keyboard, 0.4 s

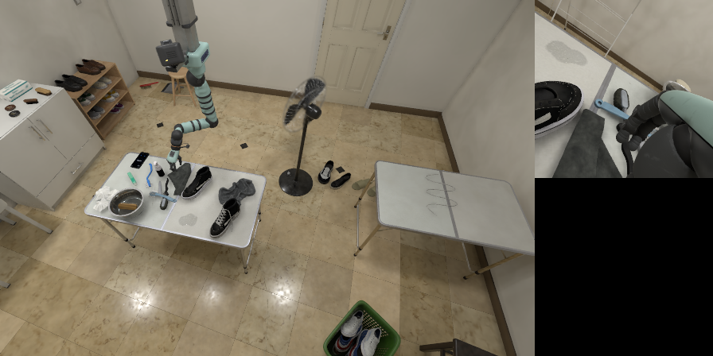R -633 1411 1152, 0 100 0, -36 0 -93, 47, tips 15 16 124, 23 78 125, 5 78 125, -11 40 66, -27 38 59. Base. Camera 1563, 1 80 60, 100 -1 0

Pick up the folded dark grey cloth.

> f13 x1
